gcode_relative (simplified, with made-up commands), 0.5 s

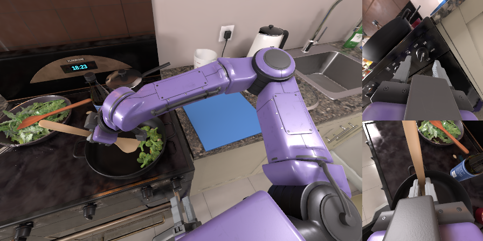R 471 85 1063, 46 55 -70, 87 -42 24, 16. L 238 -90 848, 99 -17 0, -11 -63 -77, 56. Base. Head -26 50. Camera 119 -34 1444, 58 -28 -77, -44 -90 0

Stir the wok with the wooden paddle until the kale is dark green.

T1 G91 G1 X12.5 Y14.7 Z8.5 A4.0 B-3.3 C0.0 S0.1
